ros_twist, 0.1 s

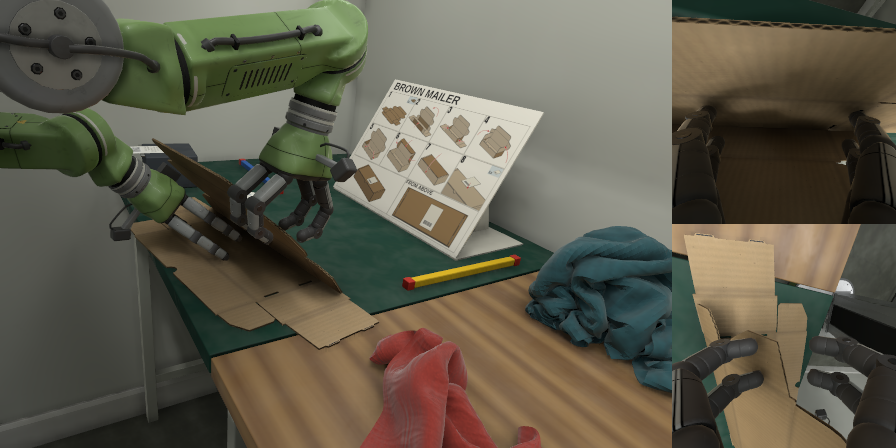R 427 -168 108, -23 8 -97, -97 -5 22, 45, tips 18 -31 130, 18 31 131, -18 31 131, -18 -29 130. L 456 66 26, 74 -2 -67, 2 100 -2, 126, tips 16 75 147, 18 -76 146, -18 -74 147, -18 74 146. Base. Camera 77 -632 371, 65 66 -38, 73 -67 9

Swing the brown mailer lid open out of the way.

right_twist: {linear: {x: -0.048, y: 0.001, z: -0.047}, angular: {x: 0.00, y: 0.04, z: 0.00}}
right_gripper: {position: 0.045}
right_thumb: {thumb_x: 0.000, thumb_y: 0.000, thumb_z: 0.000}
right_index: {index_x: 0.000, index_y: 0.000, index_z: 0.000}
right_middle: {middle_x: 0.000, middle_y: 0.000, middle_z: 0.000}
right_ring: {ring_x: 0.000, ring_y: -0.012, ring_z: 0.004}
left_twist: {linear: {x: 0.000, y: 0.000, z: 0.000}, angular: {x: 0.00, y: 0.00, z: 0.00}}
left_gripper: {position: 0.121}
left_thumb: {thumb_x: 0.009, thumb_y: -0.002, thumb_z: -0.002}
left_index: {index_x: 0.000, index_y: 0.014, index_z: 0.003}
left_middle: {middle_x: 0.000, middle_y: 0.000, middle_z: 0.000}
left_ring: {ring_x: 0.000, ring_y: 0.000, ring_z: 0.000}
cmd_vel: {linear: {x: 0.000, y: 0.000}, angular: {z: 0.00}}
